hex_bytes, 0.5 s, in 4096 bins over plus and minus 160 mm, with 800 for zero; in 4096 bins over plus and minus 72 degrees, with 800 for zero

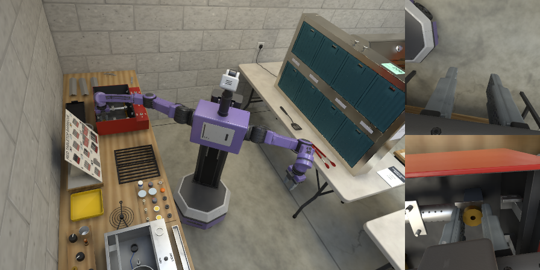R -550 1348 1414, -1 100 0, -89 -1 -45, 26. L 642 1128 813, 0 100 0, 37 0 -93, 40. Base. Camera 1444, 10 70 71, 99 -14 0

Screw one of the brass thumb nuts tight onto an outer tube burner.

7FF8048048047FCE27C6C800800800800800800930800800800
